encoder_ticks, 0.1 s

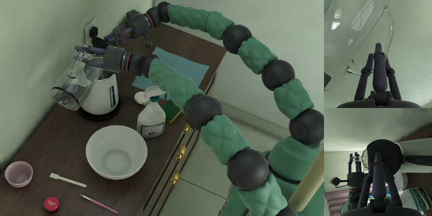R joints 24 59 8 38 67 74 -58, 790 -271 1093, 51 84 -16, 43 -41 -80, 22. L joints -31 51 32 48 -127 61 -81, 807 -89 1183, 97 26 0, -23 88 41, 28. Torso joints 256. Camera 185 860 2338, 19 -59 -78, -90 -42 10
2325,2724,2144,2481,2808,2889,1393,22,1700,2630,2410,2590,600,2746,1128,28,256

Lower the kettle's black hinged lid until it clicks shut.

2325,2724,2144,2481,2806,2886,1392,0,1711,2606,2426,2605,596,2738,1179,0,256
